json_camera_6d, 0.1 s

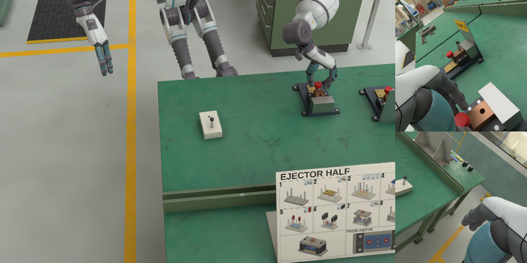R -353 -271 1745, 2 69 72, 39 66 -64, 119, tips 21 -14 152, 30 130 154, 6 130 155. L 487 -195 1884, 2 70 71, -100 -1 3, 30, tips 21 -32 153, 34 -83 155, 9 -83 155. Base. Camera 1326, -2 -69 -72
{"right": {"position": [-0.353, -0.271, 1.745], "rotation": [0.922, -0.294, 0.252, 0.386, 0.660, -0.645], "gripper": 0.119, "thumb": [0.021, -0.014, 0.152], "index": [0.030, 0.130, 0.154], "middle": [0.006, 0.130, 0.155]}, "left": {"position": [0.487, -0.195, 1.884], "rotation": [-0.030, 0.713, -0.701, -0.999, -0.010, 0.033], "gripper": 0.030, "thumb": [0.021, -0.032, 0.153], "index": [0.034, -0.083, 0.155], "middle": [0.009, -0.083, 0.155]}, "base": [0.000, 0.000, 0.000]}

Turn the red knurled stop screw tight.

{"right": {"position": [-0.352, -0.272, 1.745], "rotation": [0.922, -0.294, 0.251, 0.386, 0.659, -0.646], "gripper": 0.119, "thumb": [0.021, -0.014, 0.152], "index": [0.030, 0.130, 0.154], "middle": [0.006, 0.130, 0.155]}, "left": {"position": [0.488, -0.195, 1.887], "rotation": [0.031, 0.720, -0.694, -0.999, 0.037, -0.007], "gripper": 0.018, "thumb": [0.021, -0.038, 0.153], "index": [0.034, -0.077, 0.155], "middle": [0.009, -0.077, 0.155]}, "base": [0.000, 0.000, 0.000]}
